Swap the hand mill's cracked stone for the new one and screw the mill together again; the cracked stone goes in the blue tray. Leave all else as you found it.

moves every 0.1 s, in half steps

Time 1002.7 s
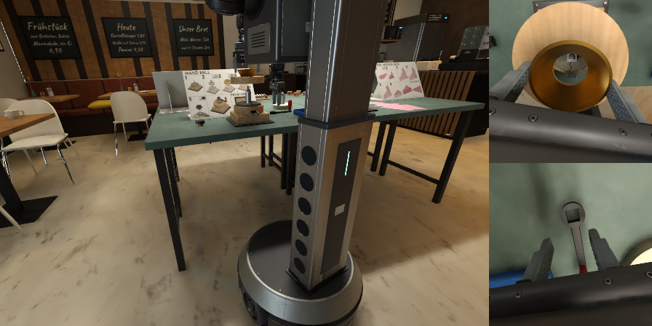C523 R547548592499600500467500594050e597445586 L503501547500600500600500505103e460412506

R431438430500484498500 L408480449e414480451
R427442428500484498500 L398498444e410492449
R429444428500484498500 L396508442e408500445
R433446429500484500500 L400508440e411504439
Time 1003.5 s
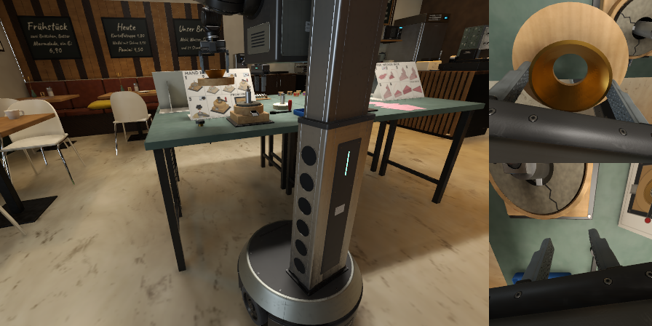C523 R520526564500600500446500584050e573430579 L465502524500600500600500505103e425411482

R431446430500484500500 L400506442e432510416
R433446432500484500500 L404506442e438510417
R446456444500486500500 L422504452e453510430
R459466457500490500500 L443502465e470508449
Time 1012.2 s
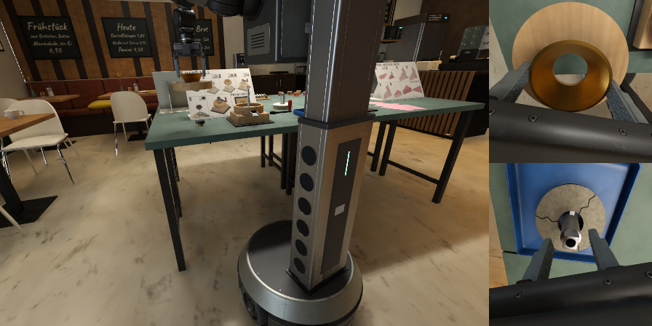C523 R604538571500600500436500577050e660446567 L442504511500600500600500505103e411414462

R484420531500510500500
R467448562500518500500e464464521
R451478588500524500500
R442500602500528498500
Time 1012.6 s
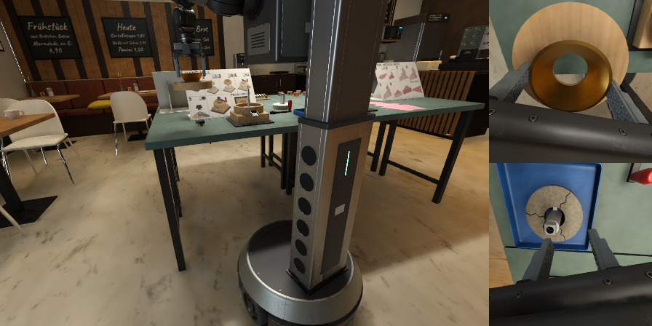C523 R598527581500600500444499583050e654439570 L442504511500600500600500505103e411414462

R442506604500528498500
R442506602500528500500
R442506602500528502500
R444508602502530500500e411498535
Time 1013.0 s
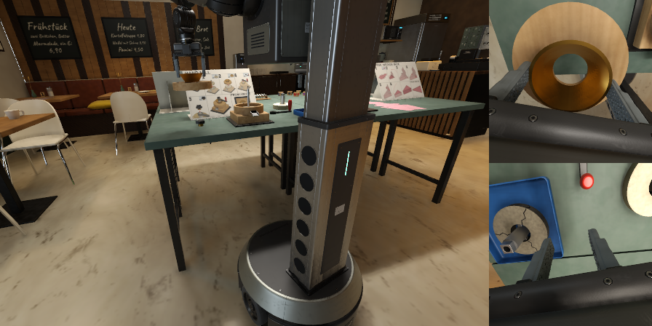C523 R586528601500600499462501592050e638439579 L442504511500600500600500505103e411414462

R444508602502530500500e403498532
R442508604502528500500
R442508604502528500500
R444508602502528500500
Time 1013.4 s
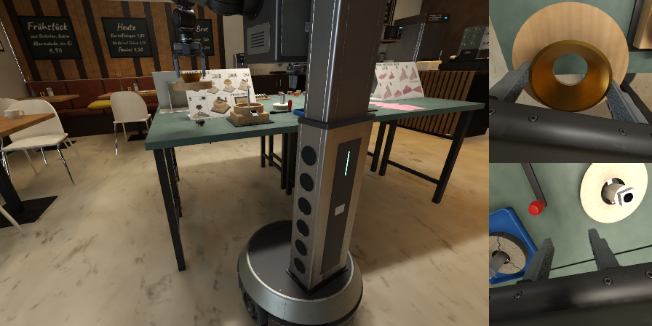C523 R574530621500600499481501598050e618439584 L442504511500600500600500505103e411414462

R446508598502528500500
R455506583502524500500
R465504563502518500500
R481502537
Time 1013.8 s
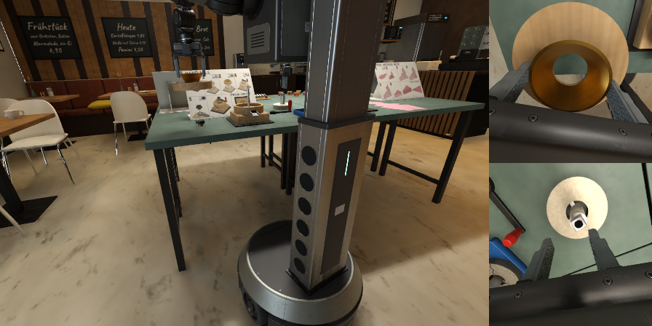C523 R565531637500600499497501600050e593445585 L442504511500600500600500505103e411414462

hold
hold
R502500500502500500500
hold
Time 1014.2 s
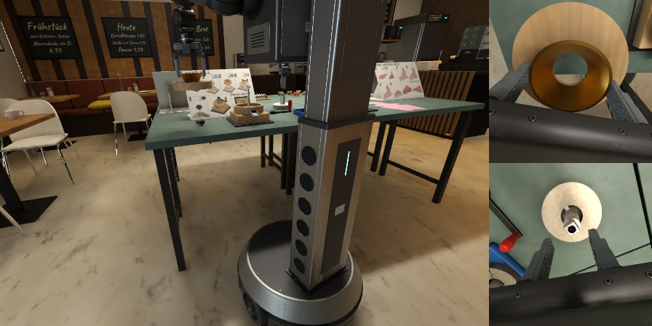C523 R564531639500600500498500600050e589446585 L442504511500600500600500505103e411414462

hold
R500518502500502500500
R502540502
R504564502500502500500
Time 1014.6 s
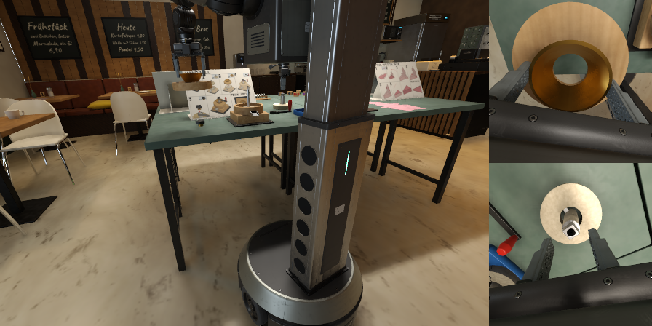C523 R564534640500600500499500600050e588449585 L442504511500600500600500505103e411414462

R502570502
R502566500
R500554500
R500542500
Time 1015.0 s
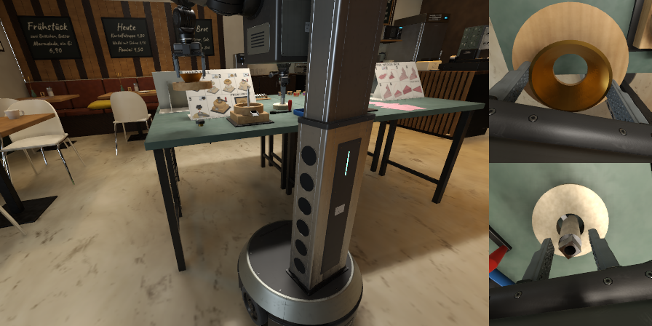C523 R564547640500600500500500600050e584458583 L442504511500600500600500505103e411414462

R500532500
R500518500
hold
hold
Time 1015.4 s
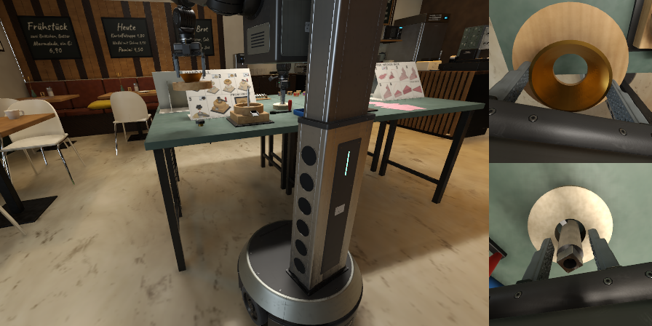C523 R564551640500600500500500600050e582462583 L442504511500600500600500505103e411414462

R502498498500500500460
R502498498500500500460
R500500500500500500460
R500500500500500500460
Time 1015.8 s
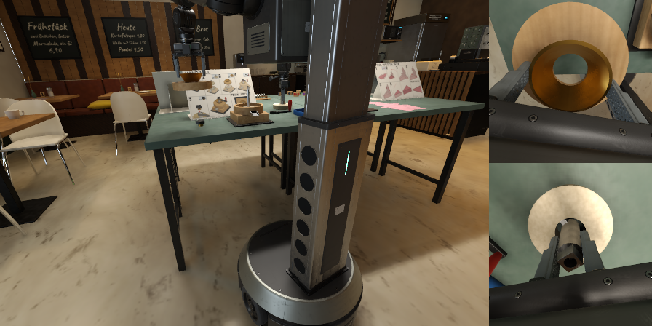C523 R564551640500600500500500600028e582462583 L442504511500600500600500505103e411414462

hold
hold
R498500500
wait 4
R498476500
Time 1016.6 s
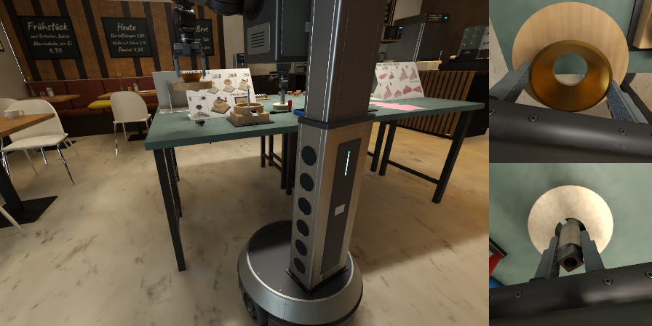C523 R564551640500600500500500600028e582462583 L442504511500600500600500505103e411414462

R496452496
R487424483 L500496498
R477402462502502500500
R461406435
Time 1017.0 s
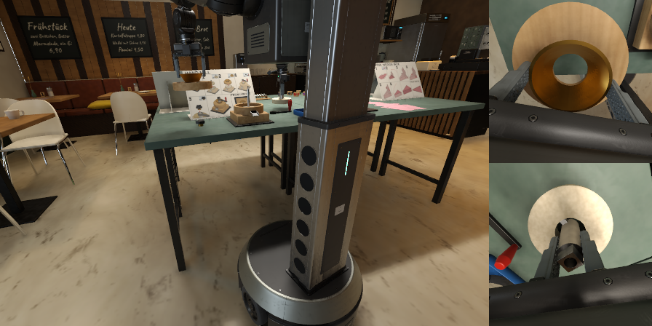C523 R561539635501600500500500600028e590451585 L442504511500600500600500505103e411414462

R448420418500502502500
R439438409e536448501
R437444409500502502500e514444497
R437444407500502502500e496436494
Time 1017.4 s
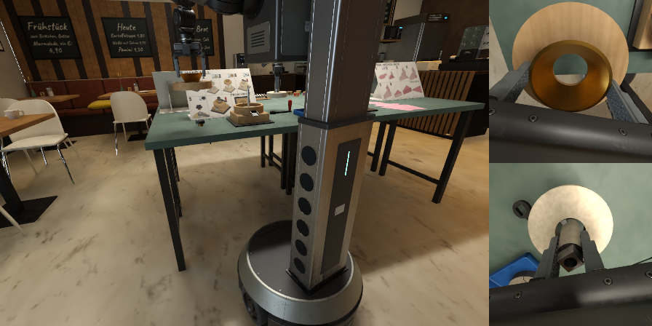C523 R550528618500600501502499600028e598440585 L442504511500600500600500505103e411414462

R439444405500504500500e485448493
R439442405e477446490
R437444405e469446487
R439444407498502502500e465446485
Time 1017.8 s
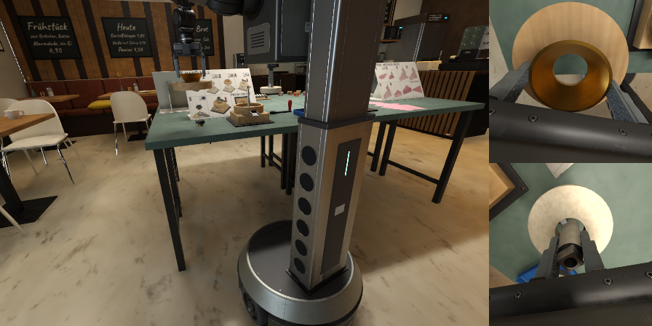C523 R538519600500600501503499600028e594430584 L442504511500600500600500505103e411414462

R439444405e457442481
R439444407500504500500e450444478
R439444405e448454478
R437444405500502500500e444458475
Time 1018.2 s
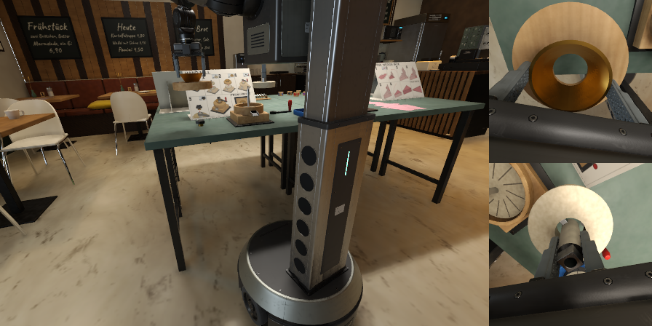C523 R526510582501600501506499600028e585421580 L442504511500600500600500505103e411414462

R439446405e442446467
R437450407500502502500e439448463 L502496498
R437456405e435460463
R436468401500504500500e429478464
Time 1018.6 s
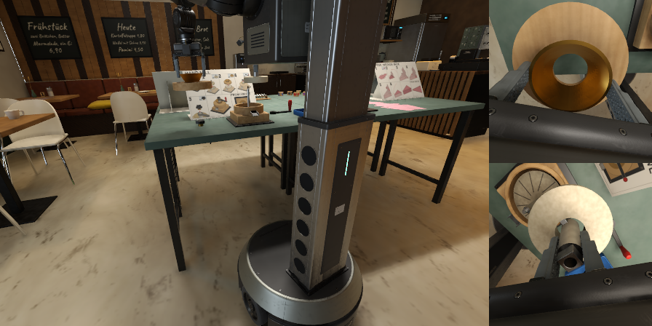C523 R514502564500600500507500600028e573413573 L442504511500600500600500505103e411414462

R440478403e427486464
R448492420e436496469
R463496441e454500476
R481498466e475500486
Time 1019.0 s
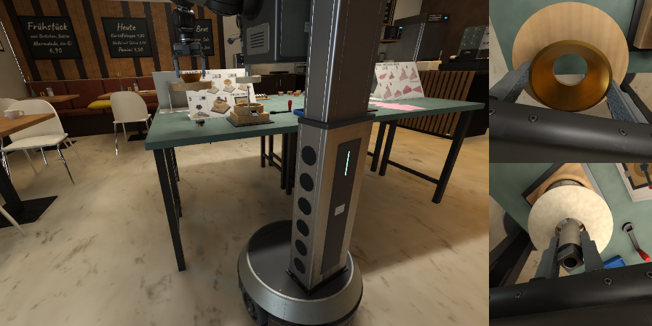C523 R505502549501600500508500600028e561412567 L442504511500600500600500505103e411414462

Re491498493
hold
hold
hold
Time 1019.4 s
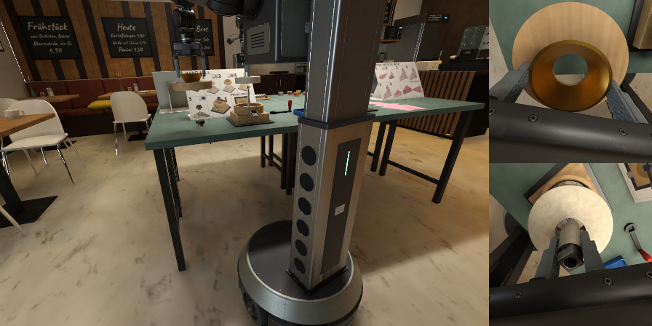C523 R505502548500600500508500600028e560412567 L442504511500600500600500505103e411414462

hold
hold
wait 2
R504504496
R506518496
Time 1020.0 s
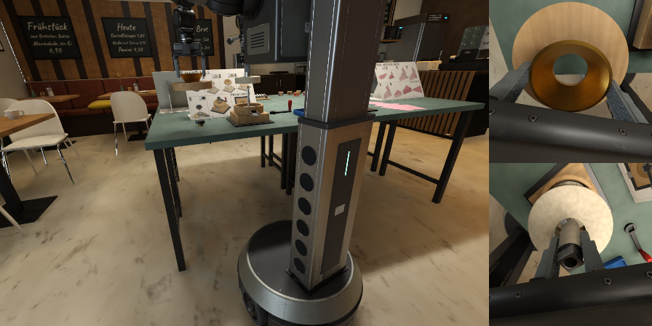C523 R505502548500600500508500600028e560412567 L442504511500600500600500505103e411414462

R506526496
R504524498e496516506
R502530498e494520506
R502542496e488530505
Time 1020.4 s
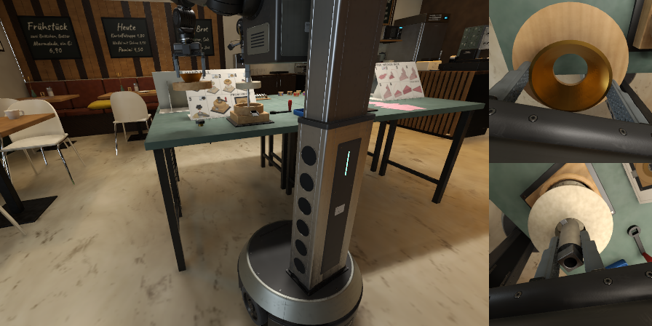C523 R505509548500600500508500600028e558417568 L442504511500600500600500505103e411414462

R502554496e487540507
R504564500500502500500e485546507
R504566500e487548507
R504562500e488546505
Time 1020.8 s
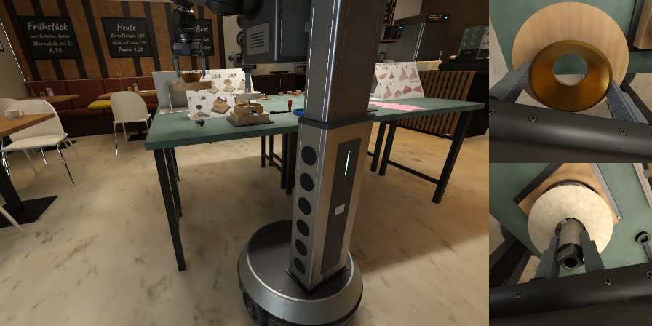C523 R505523548500600500509500600028e556427570 L442504511500600500600500505103e411414462

R504548500e488534501
R504534498e490526499
R504520498e494518500
R504514498e496514500
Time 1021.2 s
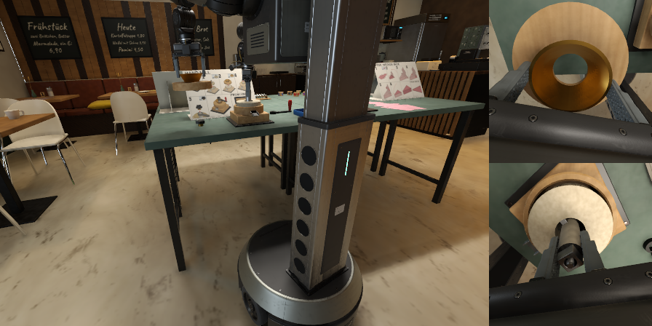C523 R505532548500600500509500600028e554433570 L442504511500600500600500505103e411414462

R504504500e498508500
R504498500e500502500
Re498496498
hold
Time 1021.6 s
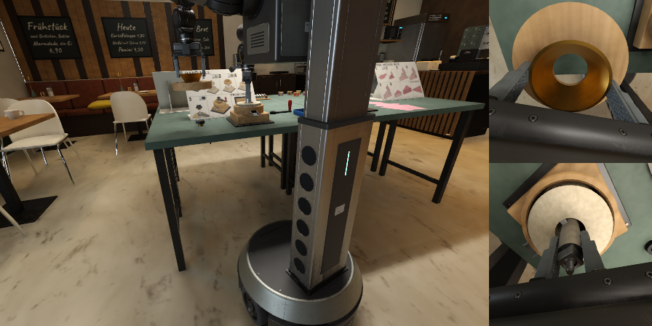C523 R505534548500600500509500600028e554435571 L442504511500600500600500505103e411414462

hold
R504500500500500500522
hold
hold
hold
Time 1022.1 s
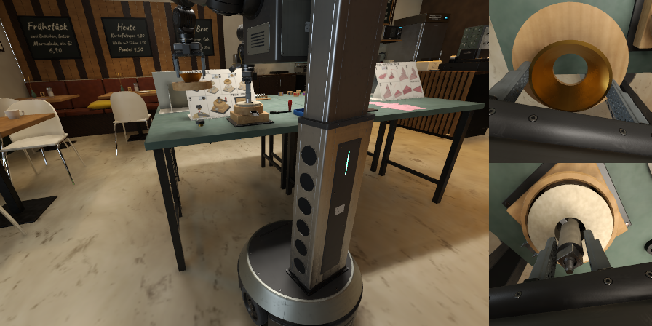C523 R505534548500600500509500600045e554435571 L442504511500600500600500505103e411414462

hold
R500500498
R500486498 L500496498
R500462498
